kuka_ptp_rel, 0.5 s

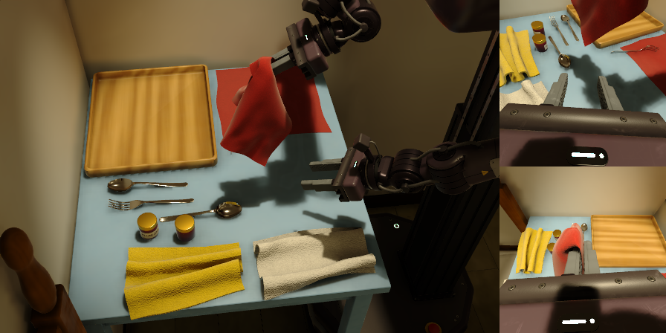R joints 40 23 -80 119 -81 -106 156, 415 -19 332, 87 -1 -50, 4 -100 8, 4. L joints -44 16 -12 106 -10 2 -3, 327 107 147, 77 -44 -47, -49 -87 0, 44. Torso joints 944. Base. Camera 546 841 1039, -8 -65 -75, -99 12 0

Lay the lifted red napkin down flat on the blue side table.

R: PTP_REL {A1 0.01, A2 -0.27, A3 0.11, A4 -0.27, A5 0.05, A6 0.05, A7 -0.22}
R: GRIP(6.6)
L: PTP_REL {A1 3.01, A2 -16.81, A3 -5.87, A4 -4.33, A5 15.94, A6 -1.39, A7 -7.89}
L: GRIP(41.4)
